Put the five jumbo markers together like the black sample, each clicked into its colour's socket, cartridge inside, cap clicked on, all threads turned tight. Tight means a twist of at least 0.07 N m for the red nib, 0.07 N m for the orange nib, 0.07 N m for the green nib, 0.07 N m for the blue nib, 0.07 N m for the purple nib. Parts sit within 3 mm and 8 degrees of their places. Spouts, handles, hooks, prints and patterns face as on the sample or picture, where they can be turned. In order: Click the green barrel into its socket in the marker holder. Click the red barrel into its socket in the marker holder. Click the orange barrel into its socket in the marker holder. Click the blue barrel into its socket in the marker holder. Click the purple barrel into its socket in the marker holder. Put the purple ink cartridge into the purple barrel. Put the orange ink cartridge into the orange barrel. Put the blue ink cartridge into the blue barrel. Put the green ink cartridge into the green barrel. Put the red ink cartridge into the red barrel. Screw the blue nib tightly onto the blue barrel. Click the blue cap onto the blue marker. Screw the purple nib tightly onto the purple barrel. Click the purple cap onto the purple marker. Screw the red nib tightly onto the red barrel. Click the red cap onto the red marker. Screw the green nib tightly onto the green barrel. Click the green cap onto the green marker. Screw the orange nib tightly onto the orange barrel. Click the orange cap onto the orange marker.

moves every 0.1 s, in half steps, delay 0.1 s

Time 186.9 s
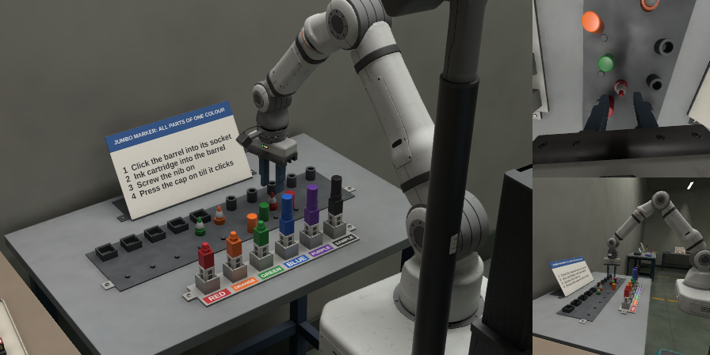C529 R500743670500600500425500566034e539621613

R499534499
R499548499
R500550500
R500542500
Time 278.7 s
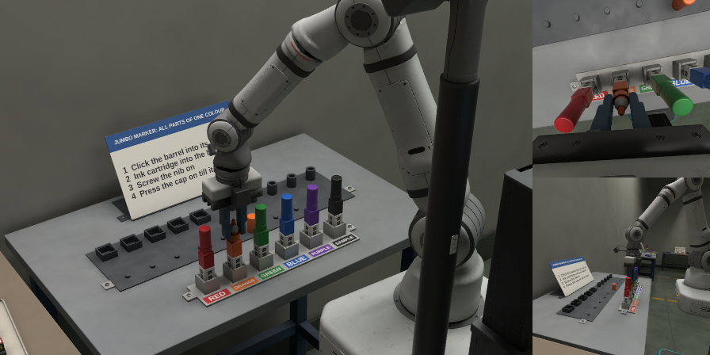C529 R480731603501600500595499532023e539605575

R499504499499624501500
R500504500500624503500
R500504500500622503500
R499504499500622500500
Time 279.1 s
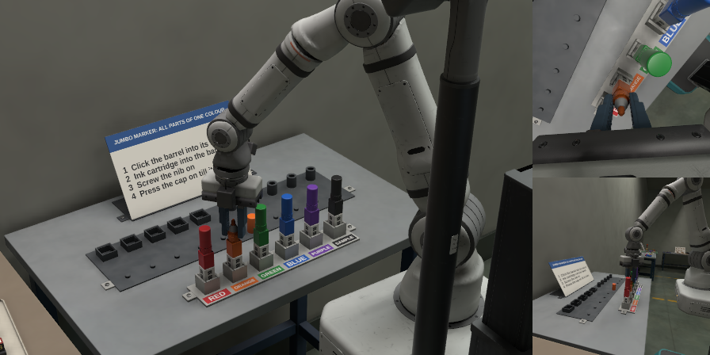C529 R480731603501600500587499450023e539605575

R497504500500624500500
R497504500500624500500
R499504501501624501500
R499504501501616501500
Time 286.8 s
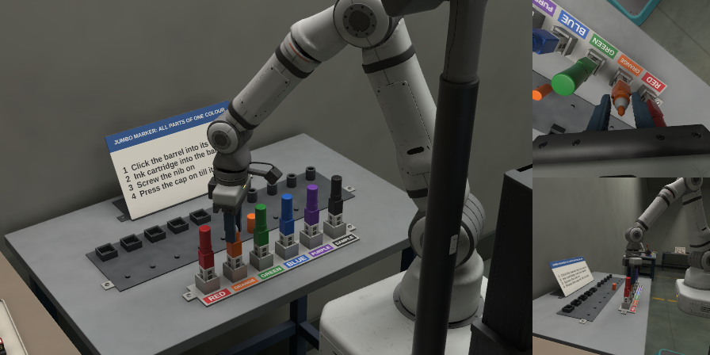C529 R480732603500600500479500402030e539605576

R500498500500392500500
R499498501500372500500
R500498500500370500500
R500500500500370500500
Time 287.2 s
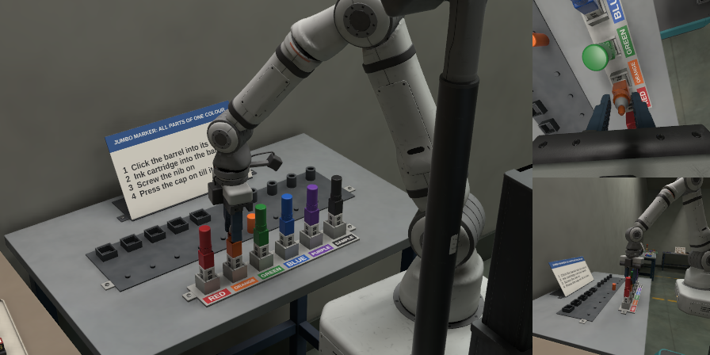C529 R480731603501600500555500417030e539605576

R500500500500370500500
R500500500500370500500
R500500500500370500500
R500500500500370500500
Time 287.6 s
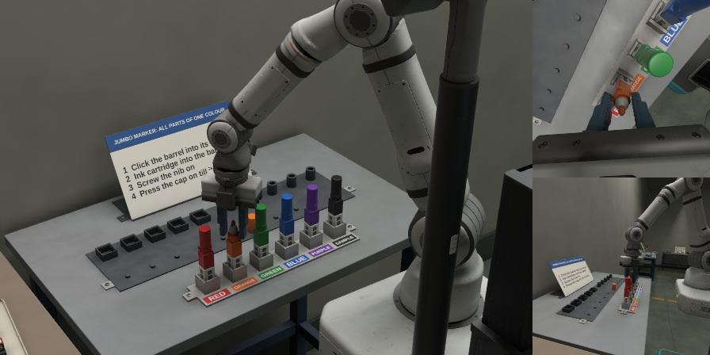C529 R480731603500600500598500480030e539605576

R500500500500370500500
R500500500500370500500
R500500500500370500500
R500500500501370499500
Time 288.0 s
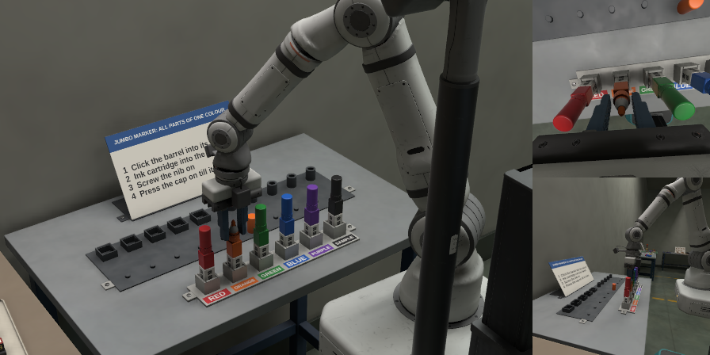C529 R480732603500600500577500564030e539605576

R500498500501370499500
R500500500500370500500
R500500500500370500500
R503500500500370500500
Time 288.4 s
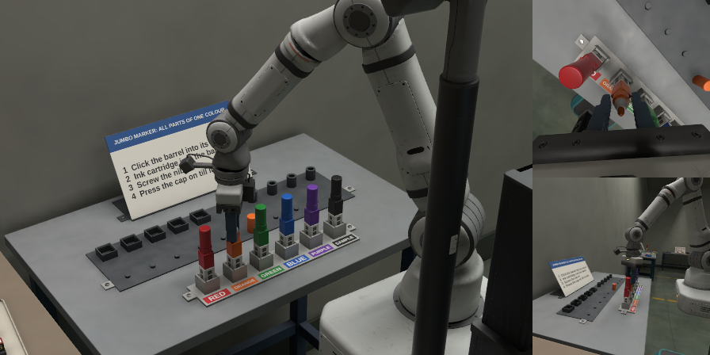C529 R480731603501600500498500600030e538605576

R501498499500370500500
R500500500500370500500
R499500501500368500500
R500500500500368500500
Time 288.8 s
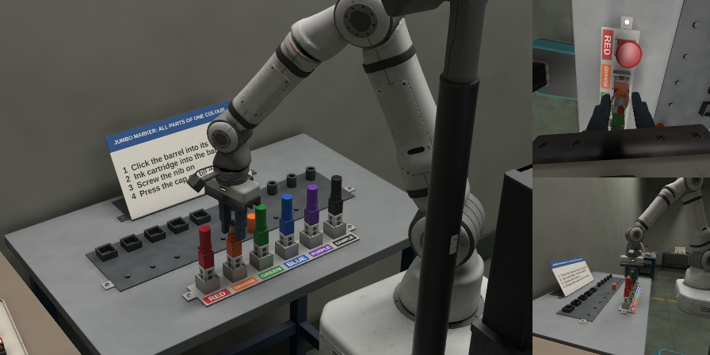C529 R480731603501600500420501560030e539605576

R500498500500388500486
R501500499500436500500
R500500500500478500500
hold
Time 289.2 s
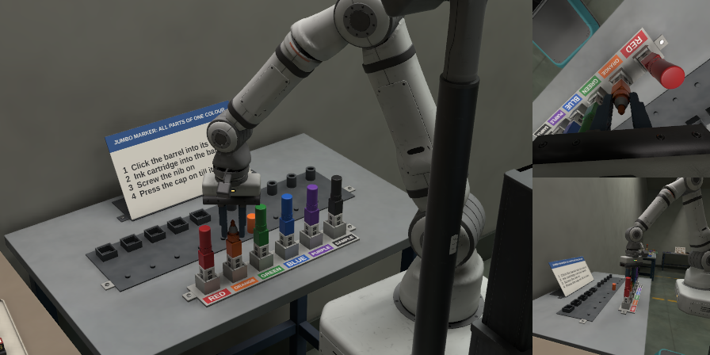C529 R480731603501600500400501502023e539605576

R500500500500500500500
hold
R500500500500518500504
R500502500500564500500
R500502500500606500500
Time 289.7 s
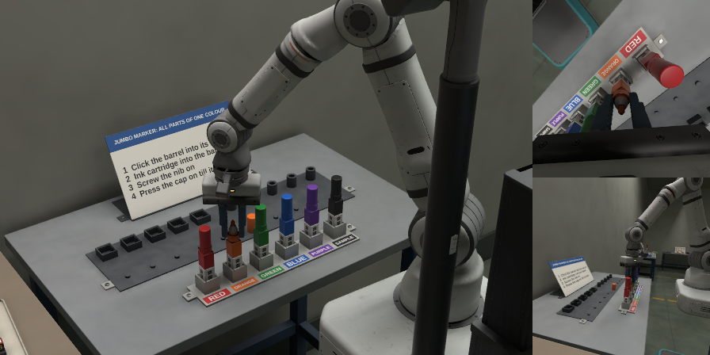C529 R480731603501600500401501510023e539605576

R500502500500628500500
R500504500500630500500
R500504500500630500500
R500504500500630500500
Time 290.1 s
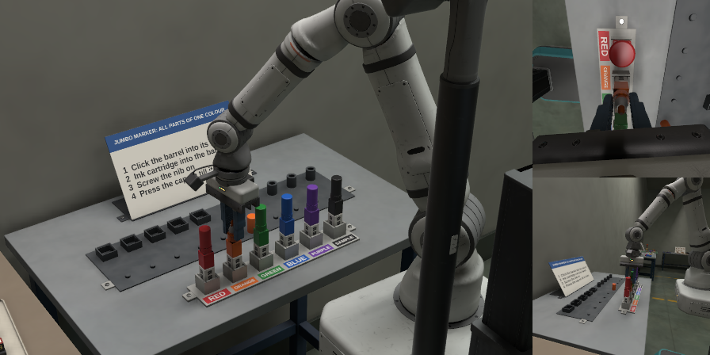C529 R480731603501600500442500582023e539605576

R500504500499632501500
R500504500499632501500
R500504500499630501500
R499504499500630500500
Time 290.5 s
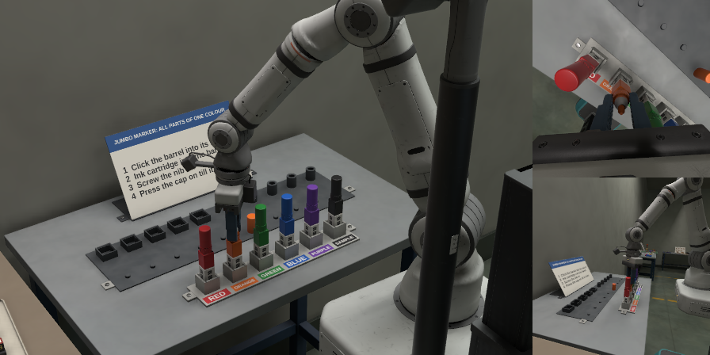C529 R480731603500600500529500596023e539605576

R499504499500630500500
R499504499499630501500
R499504501499630501500
R499504501499632501500
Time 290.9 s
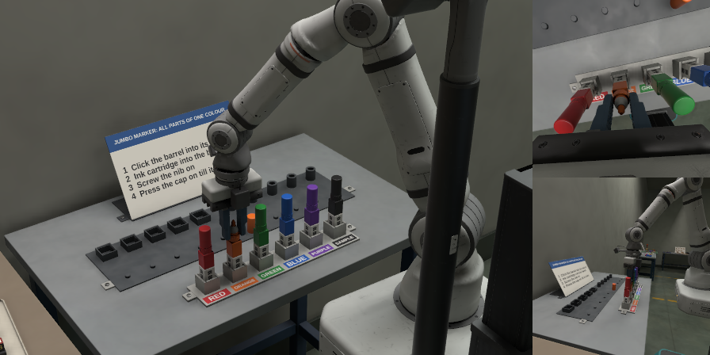C529 R480732603501600500596499527023e538605576

R497504500499632501500
R499504499500630503500
R500504500501630501500
R499504501501630501500
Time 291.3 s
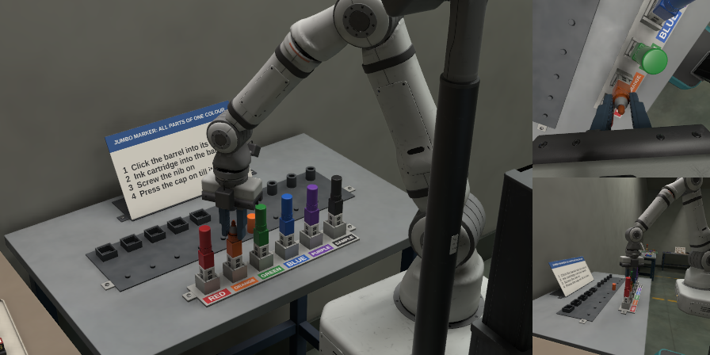C529 R480732603501600500587499451023e538606576

R499504501499632501500
R499504501501632501500
R499504501501630501500
R500502500501612501500
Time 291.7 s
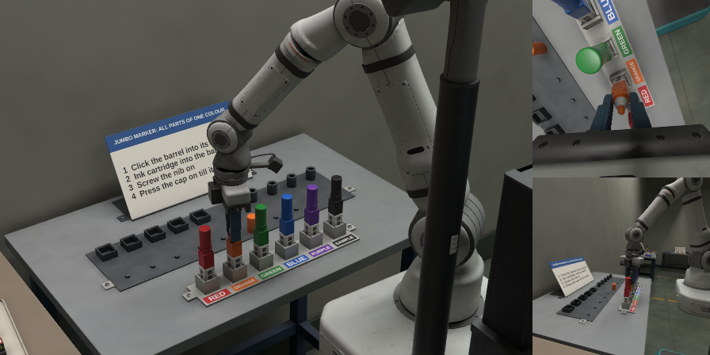C529 R480732603501600500516500401023e538606576

R500502500501566501500
R500502500500524500500
hold
hold
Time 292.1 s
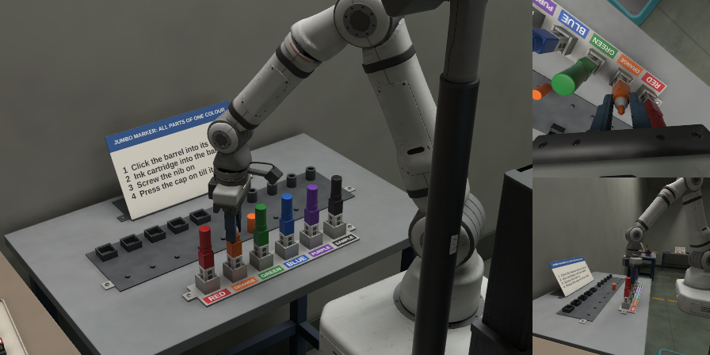C529 R480732603501600500476500403023e538605576

R500502500500500500510
R500502500500500500507
hold
hold
R500500500500496500500
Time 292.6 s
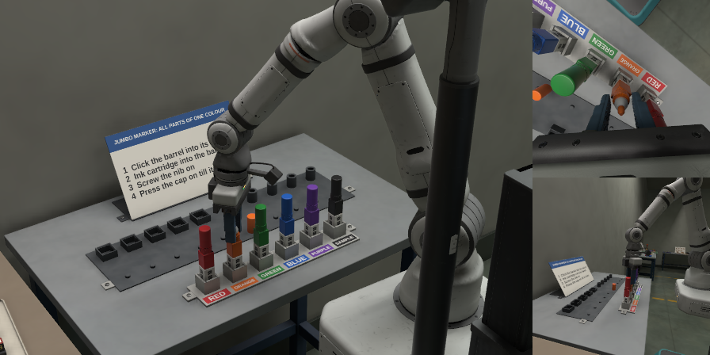C529 R480732603501600500475500403030e538606576

R500500500500460500500
R500498500500412500500
R500498500501380501500
R500498500501374501500
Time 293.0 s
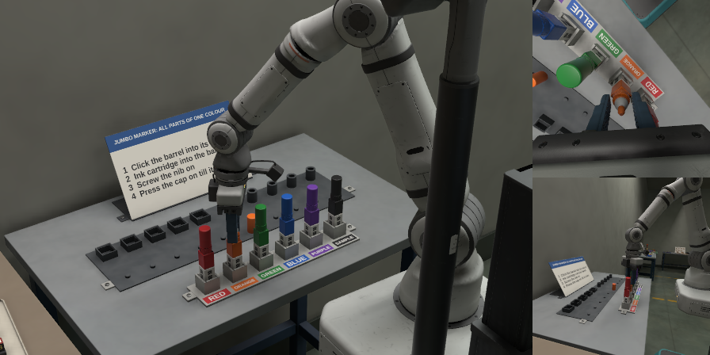C529 R480732603501600500503500400030e538606576

R500500500500372500500
R500500500501372499500
R500500500501372499500
R500498500500372500500
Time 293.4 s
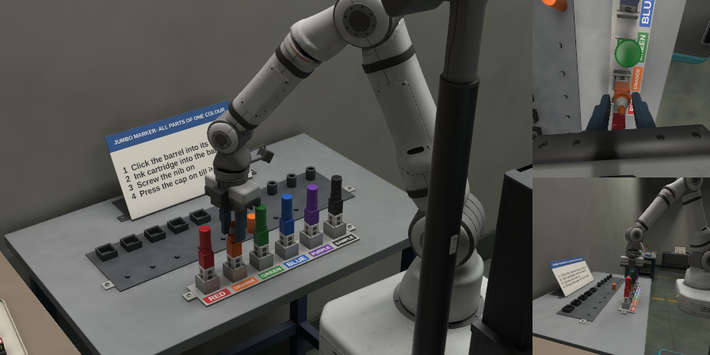C529 R480732603501600500579500438030e538605576

R500498500500372500500
R500500500500372500500
R500500500500372500500
R500500500500372500500
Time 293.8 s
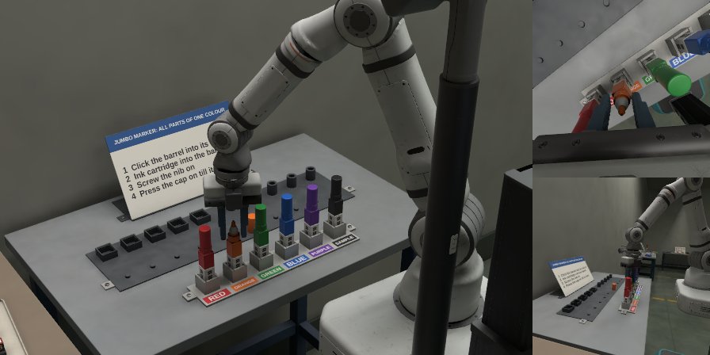C529 R480732603500600500595500532030e538605576

R500500500501372499500
R500500500501372499500
R500500500500370500500
R501500501500372500500
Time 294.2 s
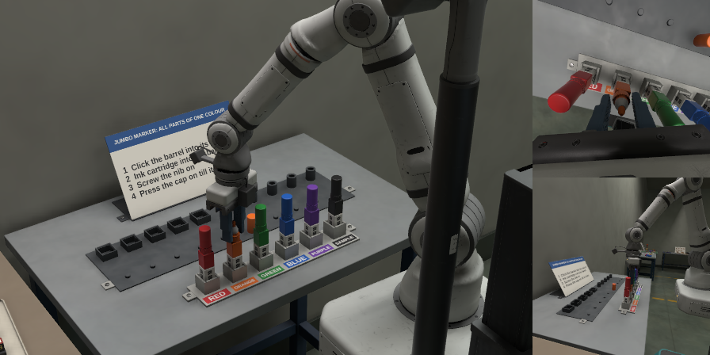C529 R480732603501600500535499594030e538605576

R501500501500372500500
R500500500501372499500
R500500500500372500500
R500500500500372500500
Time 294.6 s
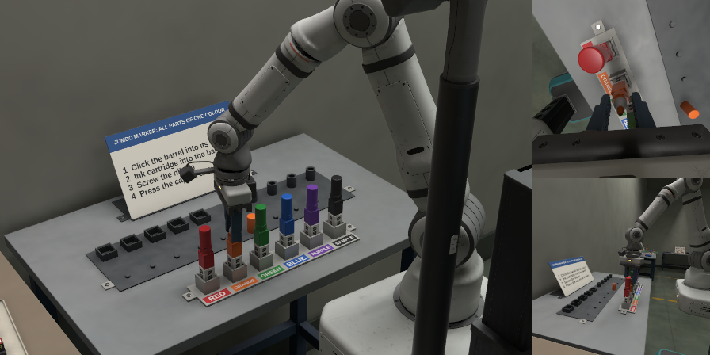C529 R480732603501600500459500591030e538605576

R500498500500372500500
R500500500500374500486
R500500500500410500500
R500500500500458500500
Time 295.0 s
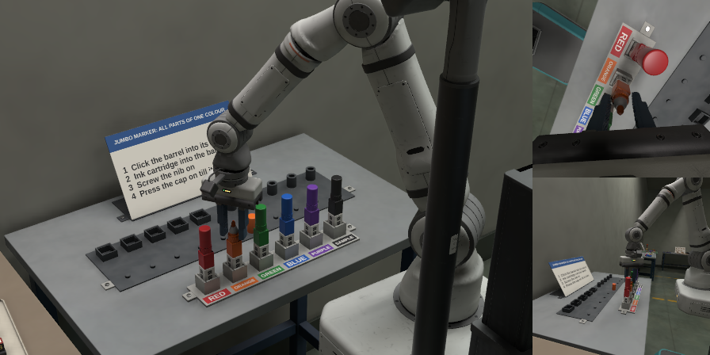C529 R480732603501600500404501527030e538606576

hold
R500500500501504501500
R500500500501540501500
R500500500500588500500
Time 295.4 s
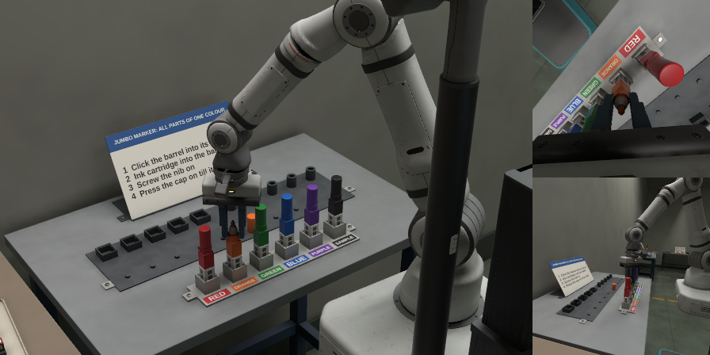C529 R480732603501600500400501509023e538606576

R500500500500620500500
R500502500500628500500
R499502499500628500500
R499502499499628501500
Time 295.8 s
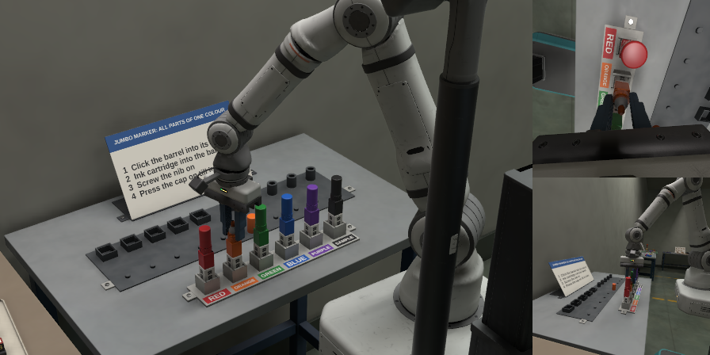C529 R480732603501600500439500579023e538606576

R499502499499628501500
R500502500499628501500
R500502500500628500500
R500502500500630500500
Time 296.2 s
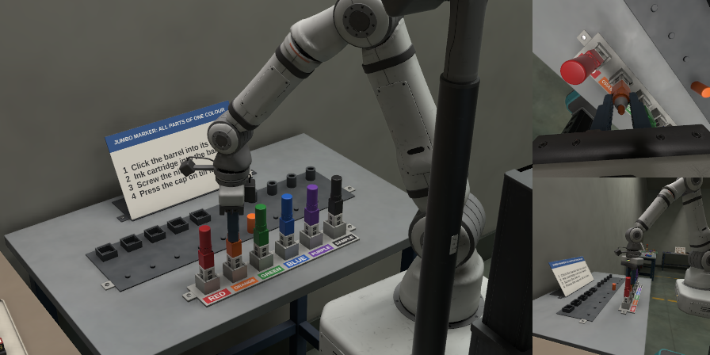C529 R480732603501600500511500599023e538606576

R499502499499630501500
R500502500499628501500
R500502500499628501500
R499502499499628501500
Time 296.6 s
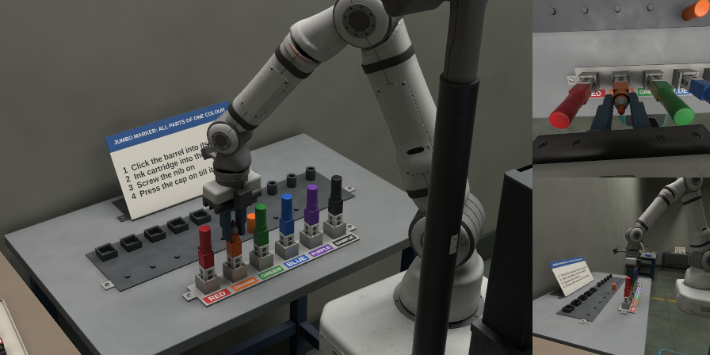C529 R480732603501600500590499544023e538606576

R497502500499628501500
R497502500500628503500
R499502501501630501500
R500502500501630501500
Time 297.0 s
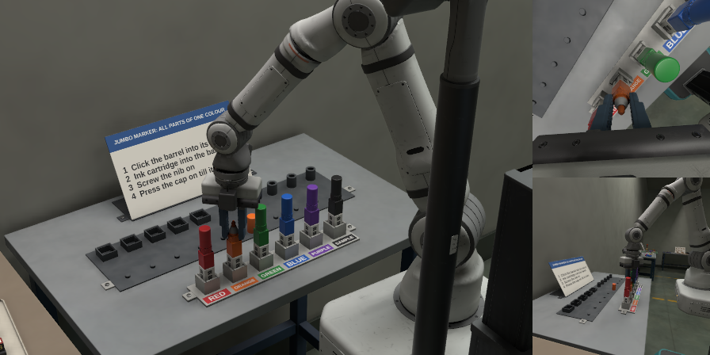C529 R480732603501600500591499459023e538606576

R499502501501628501500
R499502501501628501500
R499502501501628501500
R500502500501626501500
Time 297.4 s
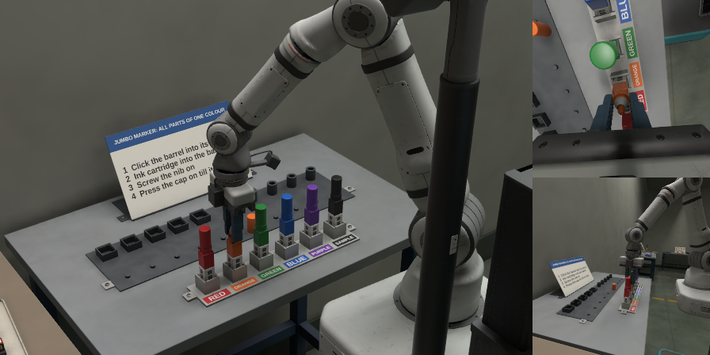C529 R480732603501600500526499403023e538606576

R500502500501590501500
R500502500500544500500
R500500500500512500500
hold
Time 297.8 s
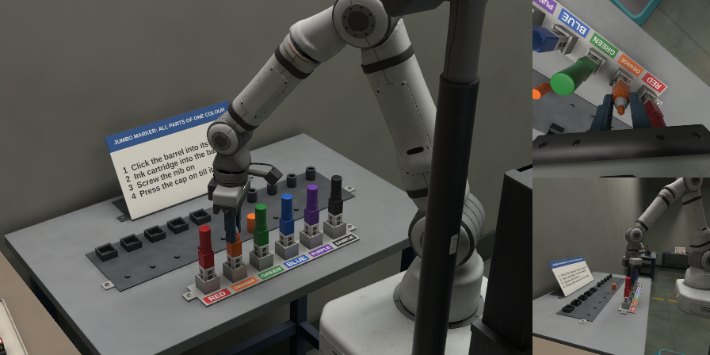C529 R480732603501600500475500403023e538606576

hold
R500500500500500500511
hold
hold
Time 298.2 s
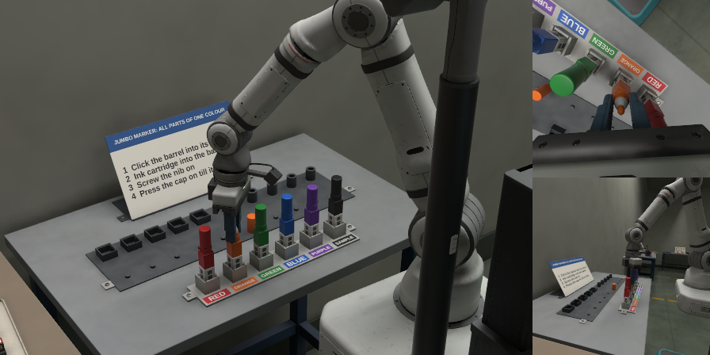C529 R480732603501600500475500403027e538606576

hold
hold
hold
R500474500
R501444501
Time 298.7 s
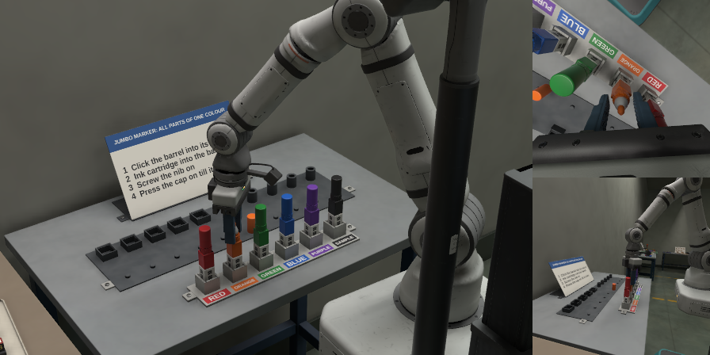C529 R480732603501600500475500403034e538606576

R502412504
R505404515
R509432552
R518478587
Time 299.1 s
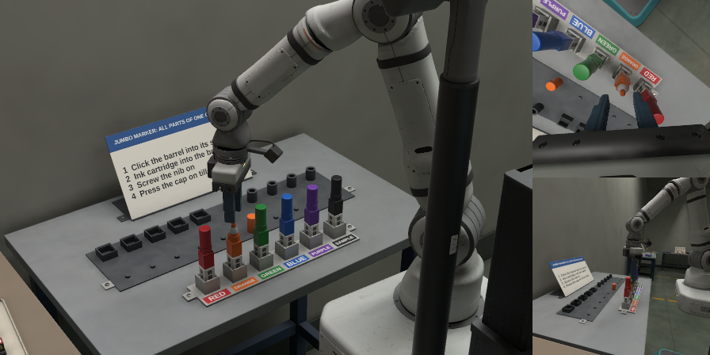C529 R480716605500600500475500403034e548602572

R520522605
R520546605
R521560601
R520566600
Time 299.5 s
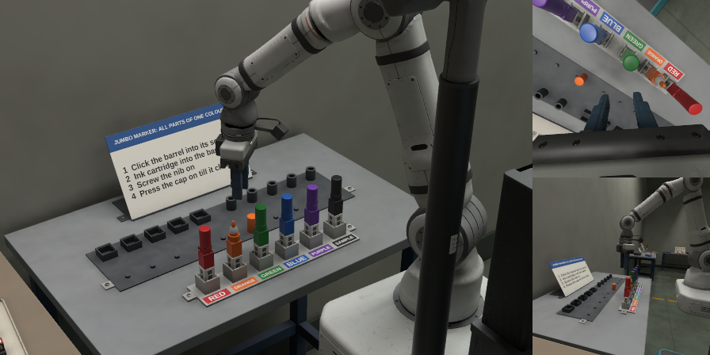C529 R485720625501600500475500403034e543605583

R517576591
R515582581
R512578557
R507566536
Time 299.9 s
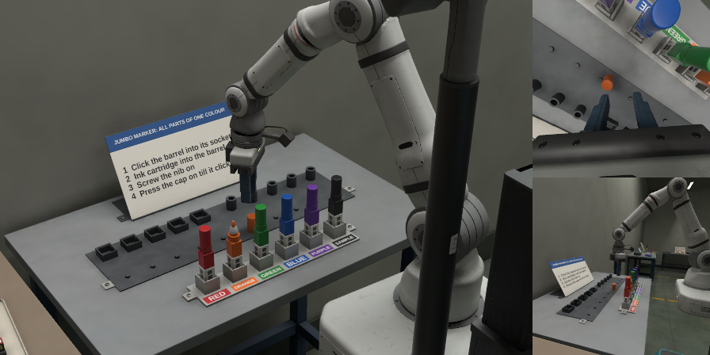C529 R488733641501600499475500403034e538611594

R502548515
R500532506
R501516501
hold
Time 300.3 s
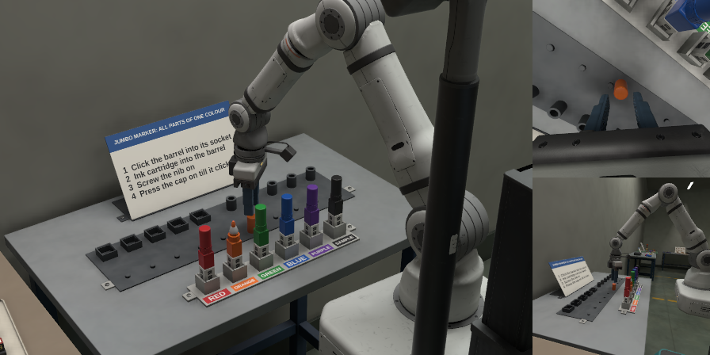C529 R489744646501600500475500403034e533617601

hold
hold
R499512499
R499524499
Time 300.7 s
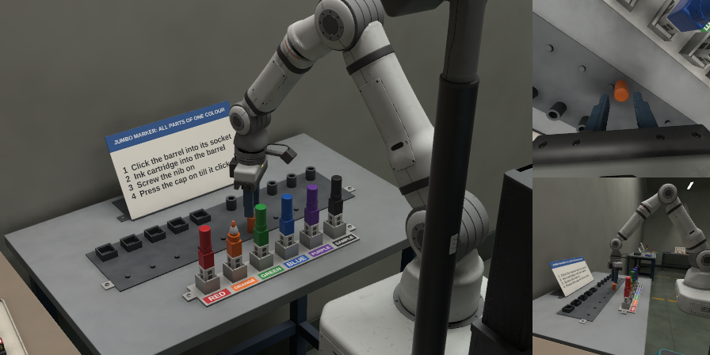C529 R489745646501600500475500403034e533617601

R500536500
R500536500
R501530499
R500522500
